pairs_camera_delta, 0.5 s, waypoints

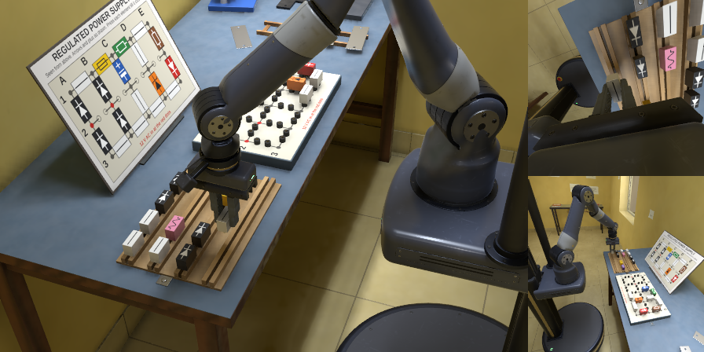R -68 74 1258, 4 78 63, -92 -21 32, 19. Base. Camera 909, -4 -78 -62

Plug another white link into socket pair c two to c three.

position x=+22 y=-79 z=+44 rotation rx=+0.8 ry=+13.0 rz=+10.3 grip=-9
